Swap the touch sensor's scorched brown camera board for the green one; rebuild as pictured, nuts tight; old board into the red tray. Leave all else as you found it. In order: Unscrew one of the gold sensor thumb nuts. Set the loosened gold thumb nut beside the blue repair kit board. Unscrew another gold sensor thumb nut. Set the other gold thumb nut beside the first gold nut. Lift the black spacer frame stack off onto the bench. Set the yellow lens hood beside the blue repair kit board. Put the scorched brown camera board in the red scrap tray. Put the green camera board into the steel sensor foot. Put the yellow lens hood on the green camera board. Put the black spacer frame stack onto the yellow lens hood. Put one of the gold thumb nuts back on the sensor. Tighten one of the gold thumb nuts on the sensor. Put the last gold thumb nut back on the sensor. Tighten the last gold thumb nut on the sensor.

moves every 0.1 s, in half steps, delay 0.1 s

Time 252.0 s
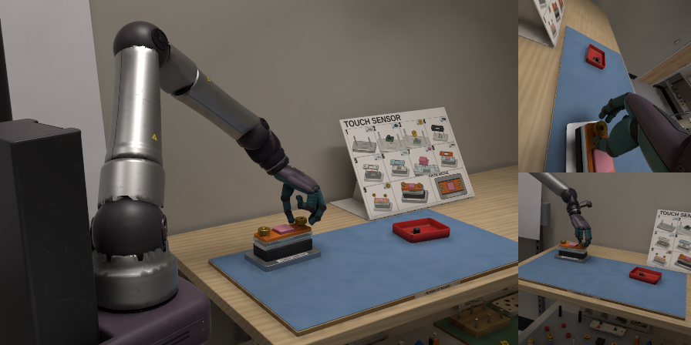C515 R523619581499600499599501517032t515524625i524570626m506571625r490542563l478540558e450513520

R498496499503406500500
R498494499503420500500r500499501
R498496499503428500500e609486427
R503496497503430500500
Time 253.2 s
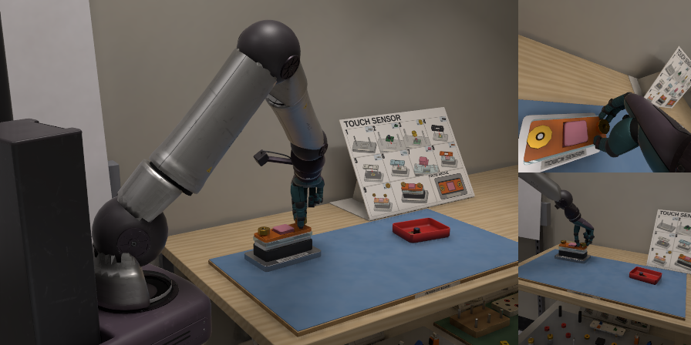C515 R522620581501600498495502600031t515524625i524570626m506571625r490540566l478539559e506519483

R504496498502366504500e592628525
R503496497502364504500
R500498497500364503500
R500500497500364503500
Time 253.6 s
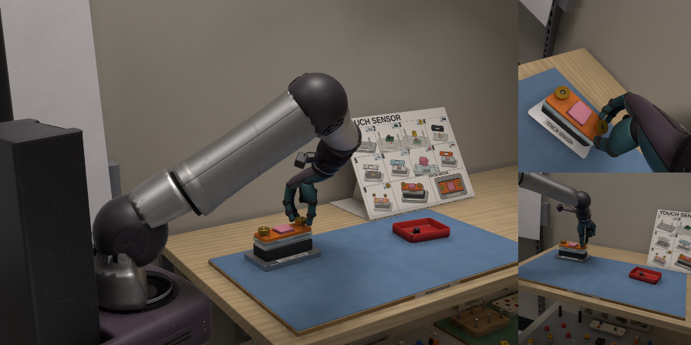C515 R523619581501600500420501561031t515524625i524570626m506571625r490540566l478539559e524544488

R498500499499364502500
R498500499499376502500
R497498497497398500500
R497498497496430502500
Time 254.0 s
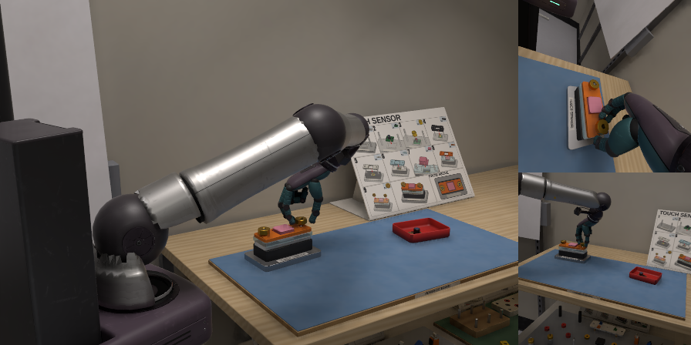C515 R523619581500600501401501488031t515524625i524570626m506571625r490540566l478539559e521555507

R498496496497462500500
hold
hold
hold
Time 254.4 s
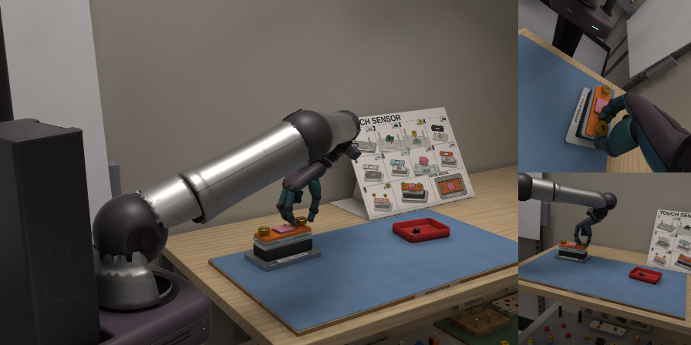C515 R523619581500600500406500465031t515524625i524570626m506571625r490540566l478539559e519556512

hold
R498500499500506500500t500506500i500494500m501495500
R498500499500514500500
R498498499500534500500t500506500i500494500m500495500
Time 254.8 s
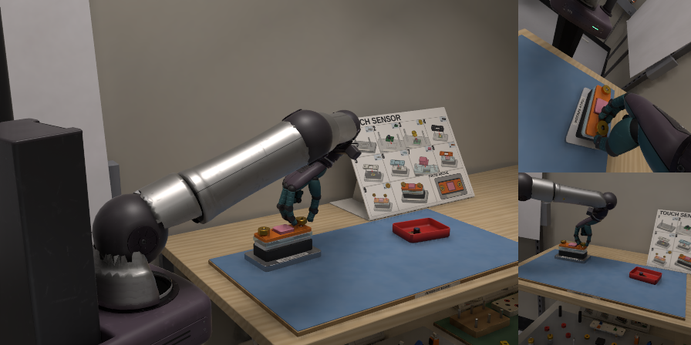C515 R523619581500600500405500468024t515527625i524566626m507567625r490540566l478539559e519556512

R500498497500556500500t500500499i500495500m500495500
R500498497500588500500t501506498i499497499m500498499e530472418
R500498497502614501500t502514496i499494498m500494498r500500497l501500498
R501498496502632501500t503521494i498492497m499492496
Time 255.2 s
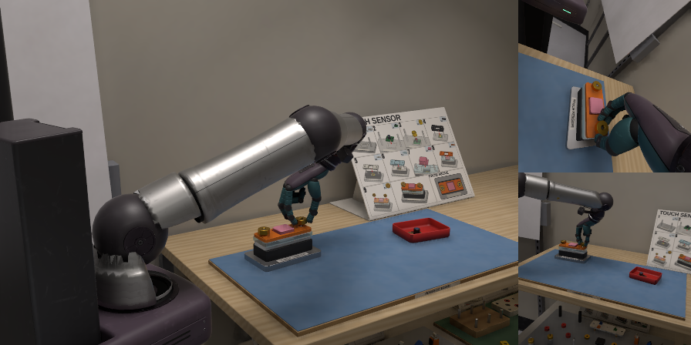C515 R523619581501600499400501503022t515528624i524564626m507566626r490540566l478539559e522553505

R501496496502638501500t502520494i498490497m499491496r500500497l501501497
R500496497502640501500i498489497m499490496r500500497
R500496497502640501500l501500498
R500498497503640500500r500500497l500500498
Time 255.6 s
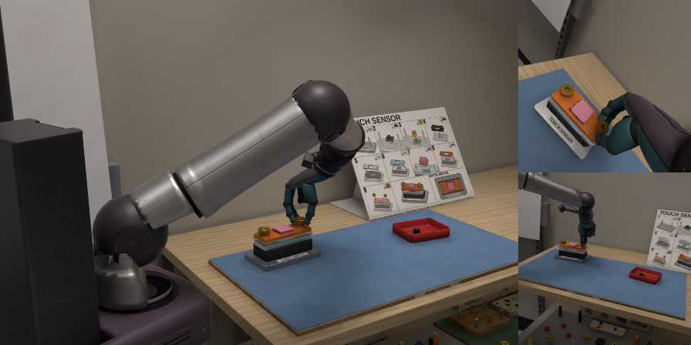C515 R523619581500600499441501581019t515530624i524564626m506565625r490540562l479540556e520535482

R500498497501636498500r500500497l500500498
R500498497501622498500
R500498497501606498500r500501497l500501498
R501498496501592498500
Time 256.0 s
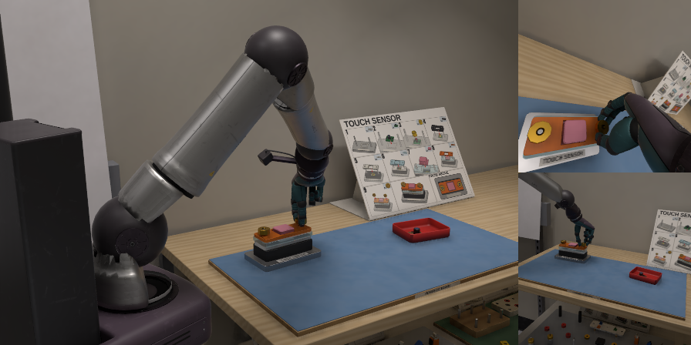C515 R522619581499600499512501599019t514530624i524564626m506565625r490540559l478540553e500515487

R501498496501582498500e361446584
R503498497501574498500i498489496r500501499l500501498e368464582
R503498497500570497500e374480582
R501498496498566499500
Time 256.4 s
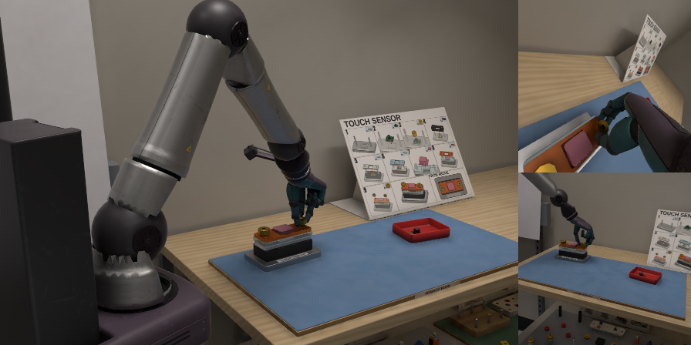C515 R522619581499600500555501583019t515530624i524564625m506565625r490541557l478542551e478507501

R501498496498570499500r500501499e378504580
R501498496498578499500e382516578
R503498497500584497500
R503498497500594497500
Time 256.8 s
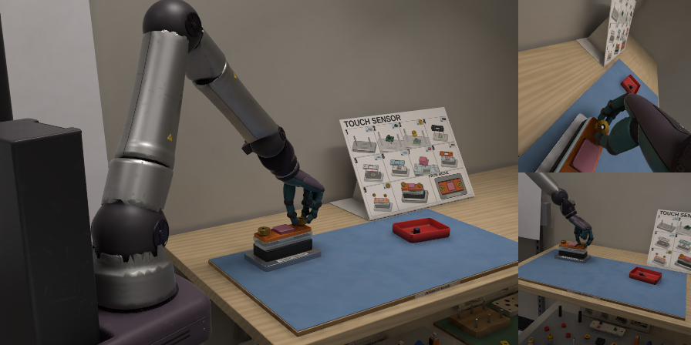C515 R522619581499600500585501552019t515530624i524564625m506565625r490542556l478542551e458509514

R503498497498612499500
R503498497498626499500e435566584
R503498497498636499500
R501498496498638499500
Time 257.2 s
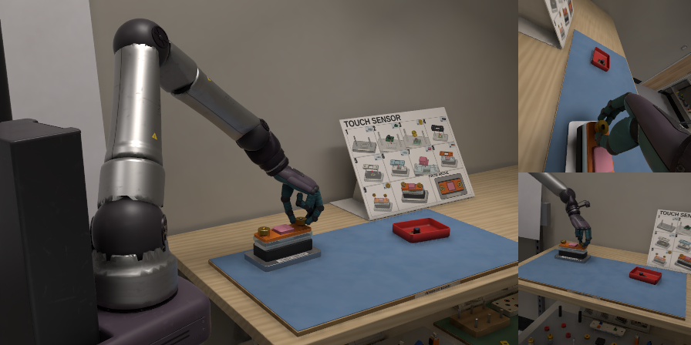C515 R522619582499600500600501495019t515530624i524564625m506565625r490542556l478542551e446516524

R501498496498638499500
R501498496500638500500
R501498496499638502500
R501498496499628502500
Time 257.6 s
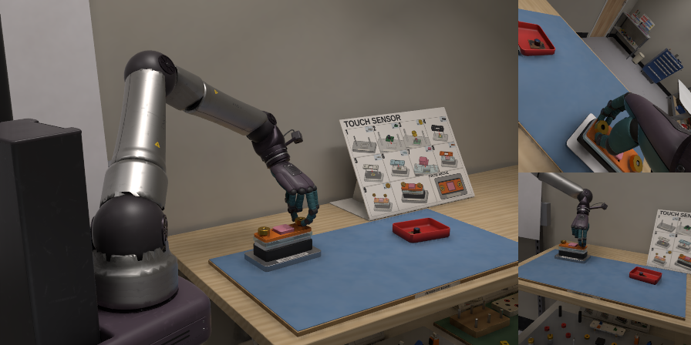C515 R523619582501600501555500417019t515530624i524563625m506564625r490542556l478542551e450535541

R500498497499606502500
R500498494500574503500
R500498494500540503500
Rt501518495i498490497m501493497r499501499
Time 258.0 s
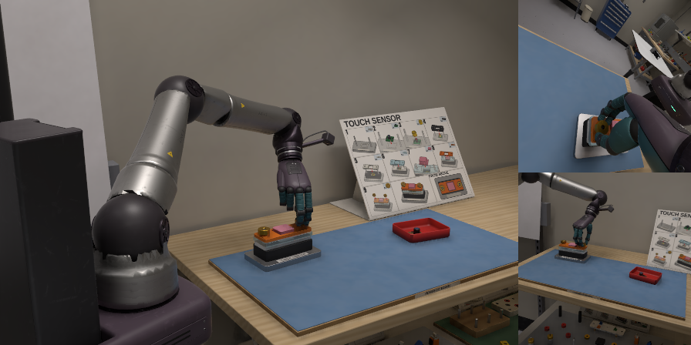C515 R523619582501600500510500400019t515530624i524563625m506564625r490542556l478542551e459543545

Rt501520494m501492497
hold
hold
R500498497500500500500
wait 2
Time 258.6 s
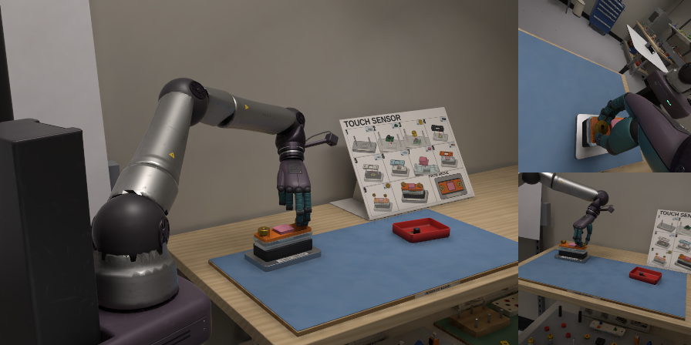C515 R523619582501600499506499400020t515529624i524563625m507565625r489543556l478542551e461545546

hold
R498498496502488501500t501513496i499493498m500495498
R498498496500474503500t500503499i500498499m500499499
R498498496500448503500t500498500i500502500m500502500
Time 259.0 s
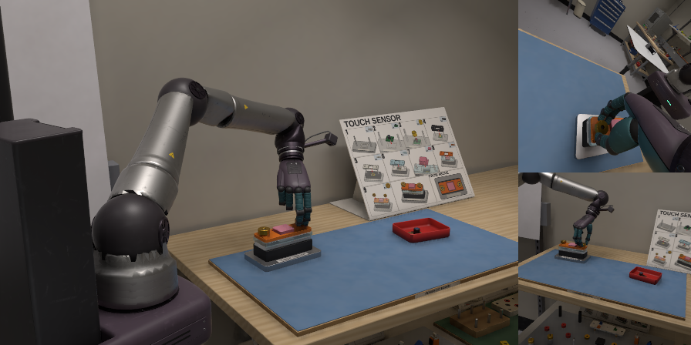C515 R523619582501600499511499401020t516529624i524564625m507565625r489543556l478542551e460544546

R498498496502424501500t499497500i500504500m500504500
R500498497502398501500t499496500i499505500m500505500
R501498496502380501500
R501498496500368500500t500497500i500502500m500501500r500500501
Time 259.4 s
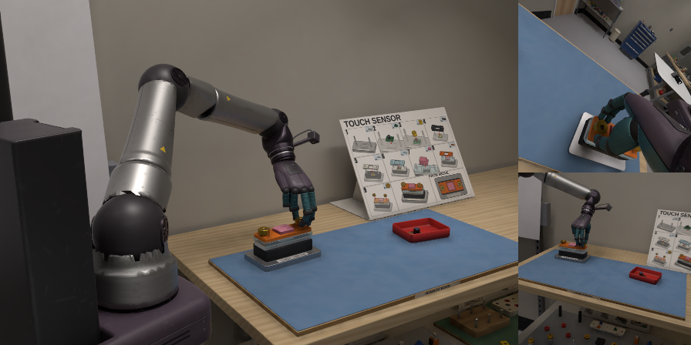C515 R523619582500600500559500419030t515525624i524569625m507570625r489543556l478542551e449534541

R500498497500362500500t500499500r500499502l500499501
R500500497501360498500r500498506l501498505
R497500497501362498500r500499504l500498504
R497500497501362498500r500499506l501498506
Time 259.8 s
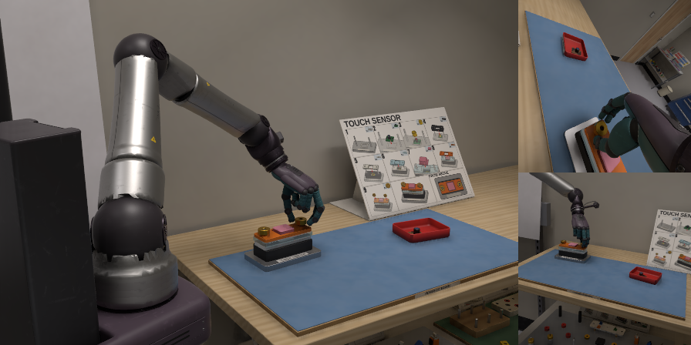C515 R523619581499600500599501486031t515524624i524569625m507570625r490541560l478540554e445519528

R497500497500366500500r500499505
R497498497501382498500l501500504
R497496497503404500500l501500502
R497494497504420498500r500500501
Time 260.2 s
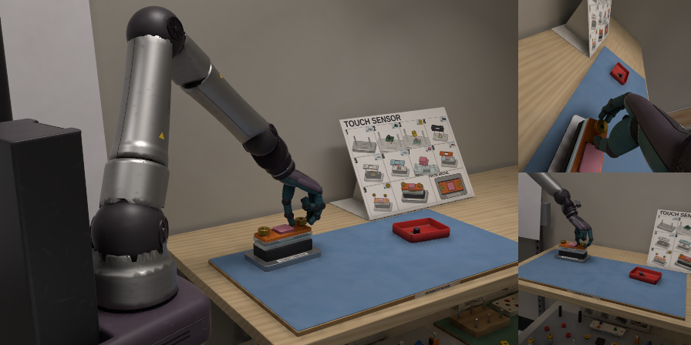C515 R523620581499600498588501548031t515524624i524569625m507570625r490540565l479539559e454511517

R498494499503426500500e609484427
R500494497503428500500
R501494498503430500500e623506418
R503494500504432498500
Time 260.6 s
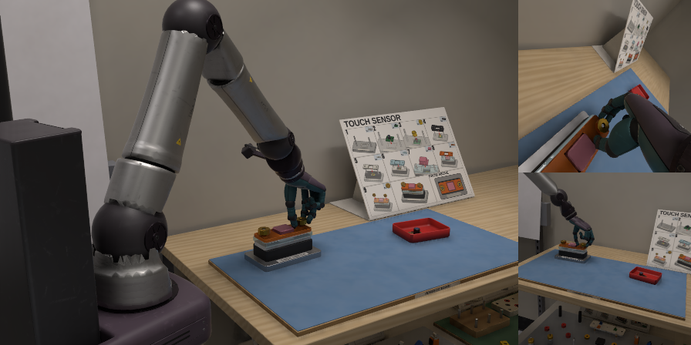C515 R522620581499600498560502580030t515524624i524570625m507570625r490540566l479539559e472507505

R500494500503430500500e623530418
R500492500503418500500e637550411
R500492500504404501500e648576410
R503490500504390501500
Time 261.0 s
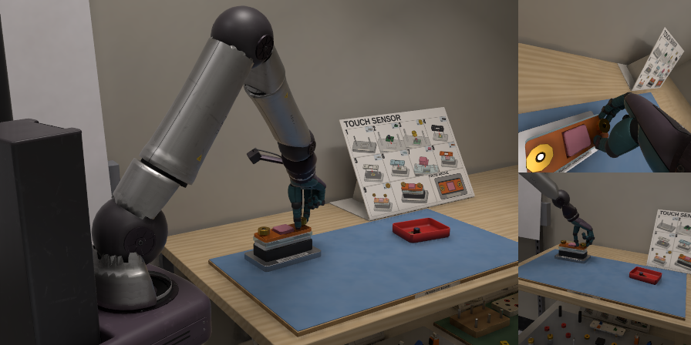C515 R522620581500600497513503599031t515524624i524570625m507570625r490540566l479539559e499515488

R504490501506378502500m499500500e636618444
R504490501506370502500
R503492500506364502500
R503494500504364501500
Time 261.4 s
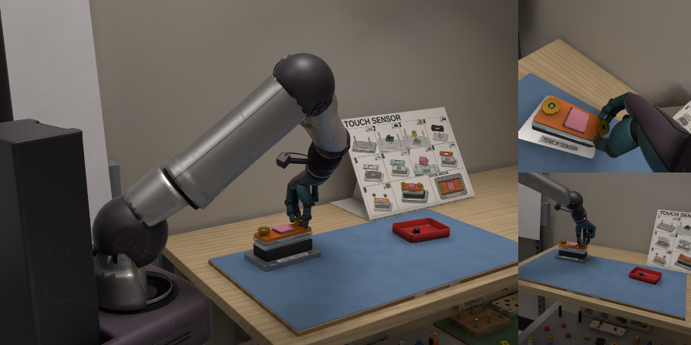C515 R522620581500600498443501582031t515524624i524570625m506570625r490540566l479539559e520535482

R503496500504362501500
R501496498503364500500
R500498500502364501500
R497498500500376500500
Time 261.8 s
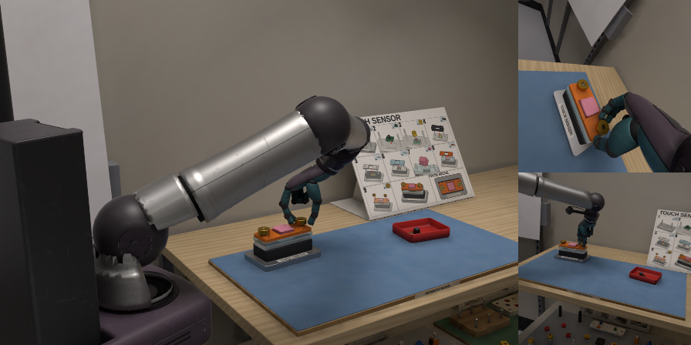C515 R523619581500600500401500515031t515524624i524570625m506570625r490540566l479539559e524551498

R499498502500396500500
R498496499500428500500
R500496500502460501500
hold
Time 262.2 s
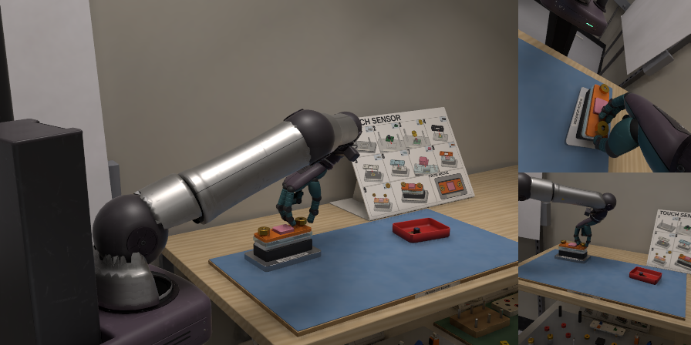C515 R523619581500600500406499467031t515524624i524570625m506570625r490540566l479539559e519556512

hold
hold
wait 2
R500498497500506500500t500505500i500495500m501495500
R500498497500514500500
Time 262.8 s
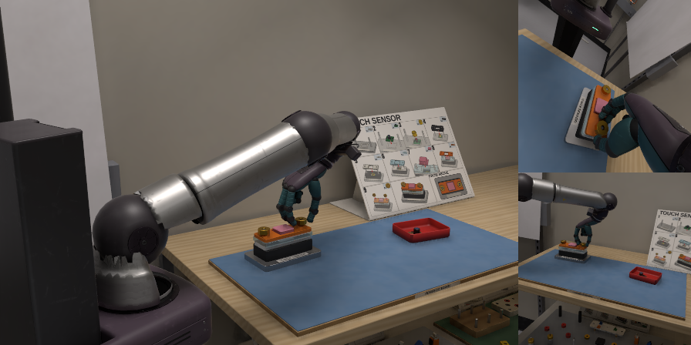C515 R523619582499600500406499465031t515524624i524570625m506570625r490540566l479539559e519557512

R500498497500534500500t500505500i500495500
R500498497501556498500t500499500i499495500m500495500
R501498496501588498500t500504499i499498499m499498499
R501498496500614500500t502512497i499495498m499495498r500500498l500500499e529450391
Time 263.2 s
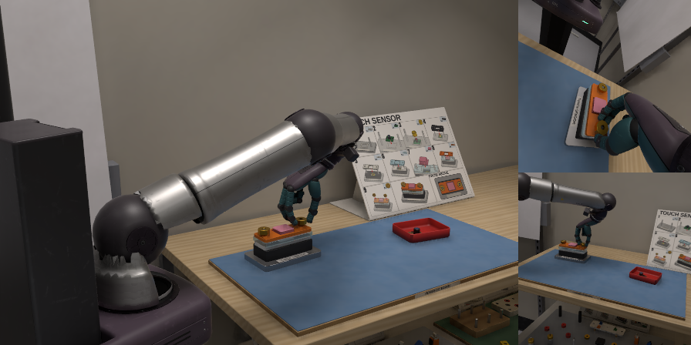C515 R523619582500600500402500482023t514527625i524565626m507565625r490540566l479539559e521555508

R501498496500632500500t503520494i499493497m499493496r500500497l500500497
R500496497502638501500t503520494i499491497m500490496l501500497
R500496497502640501500t502519494r500500497
R500496497503640500500r500500497l501501498
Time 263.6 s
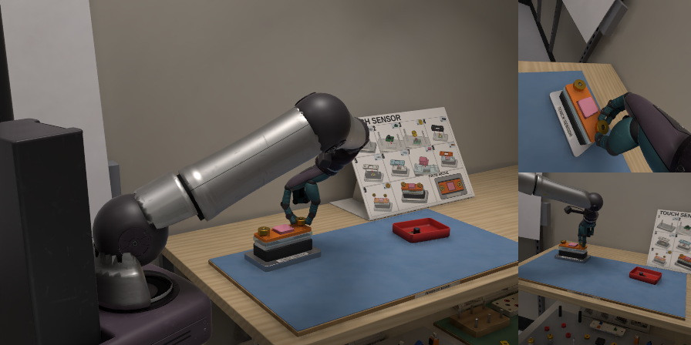C515 R523620581500600499419501559020t515529624i524564625m506565625r490540563l479539557e522540486

R500496497503640500500l501500498
R500498497501636498500r500500497l500500498
R500498497501622498500l500500498
R500498497501606498500
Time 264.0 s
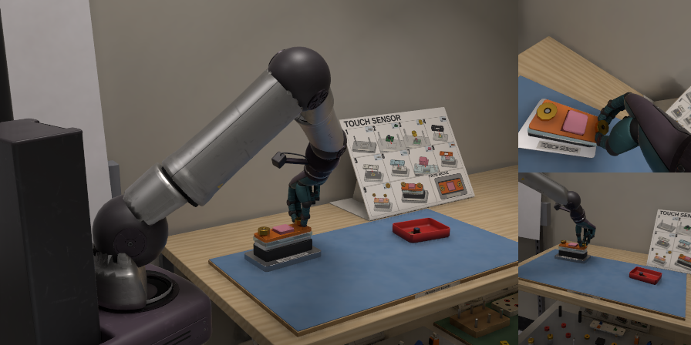C515 R522620581500600498487501599020t514529624i524564625m507565625r490540560l479539554e506519484

R501498496501594498500r500501498l500501498
R501498496501584498500e360446583
R501496496501576498500
R501498496501570498500t503518495i498491498m499489496r500501498l500501499e372480581
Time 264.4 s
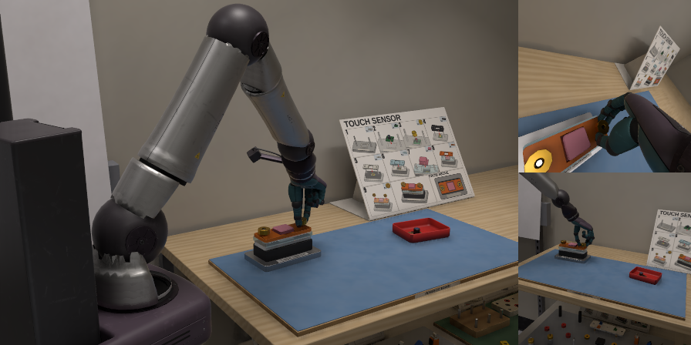C515 R522620581499600499536501593020t514530624i524564625m507566625r490541558l479540552e488510494

R501498496500566497500
R500498497498570499500e376504579
R500498497498576499500r500502499l500501499e380516577
R501498496498584499500
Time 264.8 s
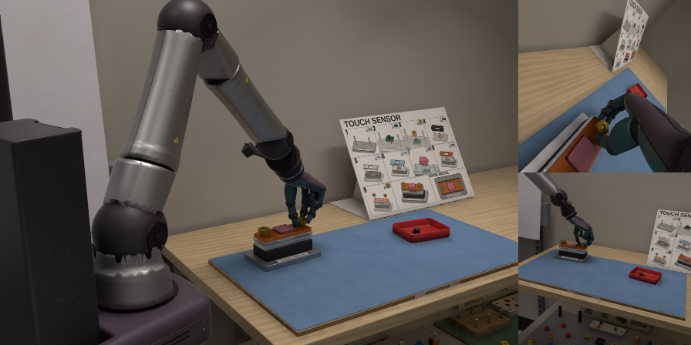C515 R522620581499600500570501571020t515530624i524564625m506565625r490541556l478541551e467507508

R501498496498594496500e392540579
R500498497497612497500
R500498497497626497500
R500498497498636499500t501516495i498492497m500491497e459580586
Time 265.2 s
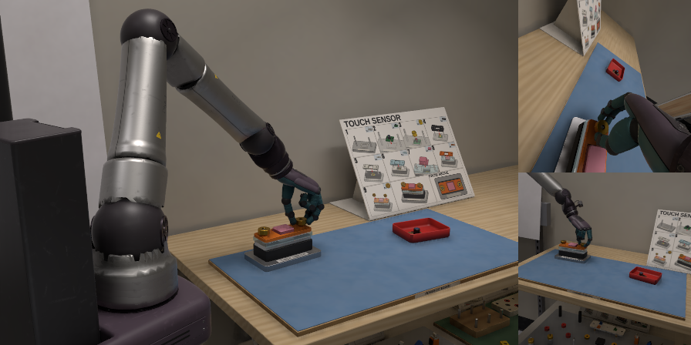C515 R522620582499600500599501514020t516529624i524564625m506565625r490543556l478542550e446516525

R500498497498638499500t501518494i498491497
R500498497498638499500t501519494m499490496
R500498497498638499500
R500498497499638502500
